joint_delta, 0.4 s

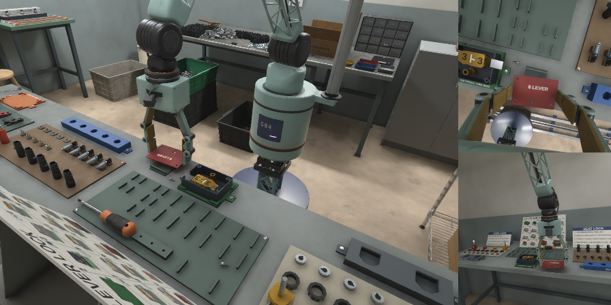R joints 9 34 115 0 30 -14, 708 -103 887, 1 0 -100, 10 -100 0, 119. Torso joints 69. Base. Camera 1243 420 1386, -72 -41 -56, -52 85 5

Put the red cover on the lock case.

R462482482498540554491 B500500500
